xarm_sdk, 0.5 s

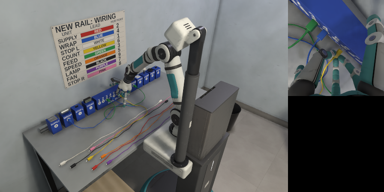R 624 -27 61, 38 13 -92, -15 -97 -20, 11, tips 0 -12 147, 105 -34 135, 7 12 147, -9 11 146, -105 -34 135. Base. Camera -408 812 969, 57 -60 -57, -72 -69 1
arm.set_servo_cartesian([623.7, -27.2, 60.8, -167.8, -20.1, -13.1])
arm.set_gripper_position(59)
arm.move_thumb(0.0, -12.1, 147.2)
arm.move_index(104.8, -33.9, 135.4)
arm.move_middle(7.0, 12.1, 147.3)
arm.move_ring(-8.7, 11.5, 146.3)
arm.move_little(-104.8, -34.2, 135.3)
base.move(0.0, 0.0, 0.0)

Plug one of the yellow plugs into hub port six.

arm.set_servo_cartesian([625.2, -27.6, 63.8, -168.1, -19.6, -13.0])
arm.set_gripper_position(0)
arm.move_thumb(0.0, -8.7, 145.0)
arm.move_index(104.3, -34.0, 136.0)
arm.move_middle(5.6, 8.7, 145.1)
arm.move_ring(-7.7, 10.2, 145.1)
arm.move_little(-105.8, -34.2, 135.3)
base.move(0.2, 0.0, 0.0)
